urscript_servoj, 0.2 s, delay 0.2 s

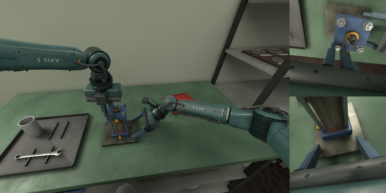R joints 66 34 -86 83 -63 44 -64, 494 -12 29, 1 79 -62, 100 -1 0, 85. L joints 113 22 -115 93 -68 75 57, 467 81 163, -1 1 -100, -10 -99 -1, 13. Torso joints 410. Base. Camera 113 -11 502, 79 -10 -61, -13 -99 0
servoj([1.1461, 0.6018, -1.5066, 1.4565, -1.0919, 0.7596, -1.1167]) # right
rq_move(58) # right
servoj([1.9756, 0.3873, -2.0033, 1.6190, -1.1857, 1.3174, 0.9910]) # left
rq_move(226) # left
set_torso([0.410])
set_base([0.000, 0.000, 0.0000])

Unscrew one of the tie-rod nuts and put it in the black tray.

servoj([1.1432, 0.5918, -1.5236, 1.4399, -1.1045, 0.7661, -1.1106]) # right
servoj([2.0588, 0.3486, -2.1202, 1.6116, -1.0922, 1.2346, 1.9353]) # left
rq_move(233) # left
set_torso([0.408])
